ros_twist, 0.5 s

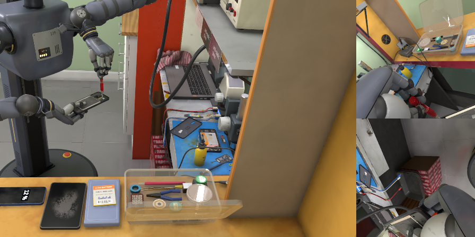R 395 -52 920, 8 99 15, 19 14 -97, 1, tips 15 37 124, 20 54 126, 3 53 125, -12 50 120, -27 49 109. L 408 16 1040, 17 -8 -98, -98 -2 -17, 0, tips 15 -41 123, 24 -56 127, 6 -50 123, -11 -43 56, -22 -42 51. Camera 1371 -853 1711, -47 69 -55, 78 61 10

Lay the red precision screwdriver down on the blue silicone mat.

right_twist: {linear: {x: 0.000, y: 0.000, z: 0.000}, angular: {x: 0.00, y: 0.00, z: 0.00}}
right_gripper: {position: 0.000}
right_thumb: {thumb_x: 0.000, thumb_y: 0.000, thumb_z: 0.000}
right_index: {index_x: 0.000, index_y: 0.000, index_z: 0.000}
right_middle: {middle_x: 0.000, middle_y: 0.000, middle_z: 0.000}
right_ring: {ring_x: 0.000, ring_y: 0.000, ring_z: 0.000}
right_little: {little_x: 0.000, little_y: 0.000, little_z: 0.000}
left_twist: {linear: {x: 0.001, y: 0.003, z: 0.000}, angular: {x: 0.04, y: -0.01, z: -0.52}}
left_gripper: {position: 0.000}
left_thumb: {thumb_x: 0.000, thumb_y: 0.000, thumb_z: 0.000}
left_index: {index_x: 0.000, index_y: 0.000, index_z: 0.000}
left_middle: {middle_x: 0.000, middle_y: 0.000, middle_z: 0.000}
left_ring: {ring_x: 0.000, ring_y: 0.000, ring_z: 0.000}
left_little: {little_x: 0.000, little_y: 0.000, little_z: 0.000}
